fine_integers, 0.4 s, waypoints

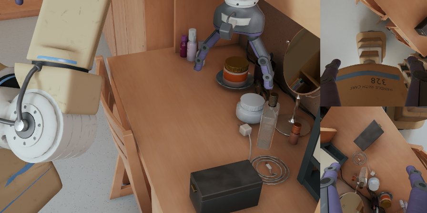R 382 -418 335, 0 0 -100, 0 100 0, 126, tips 0 -74 146, 0 74 147. L 279 -51 452, 0 0 -100, 0 -100 0, 126, tips 0 75 146, 0 -74 147. Camera -224 -592 720, 70 39 -60, 48 -88 -2
38197,-41835,33534,11,-31410,-14,12610,0,-7436,14613,0,7361,14675,27902,-5072,45183,-31393,0,35,12610,0,7457,14601,0,-7406,14654

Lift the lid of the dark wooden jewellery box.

38077,-41804,33177,626,-31394,-31,12610,0,-7436,14613,0,7361,14675,27902,-5072,45183,-31393,0,35,12610,0,7457,14601,0,-7406,14654
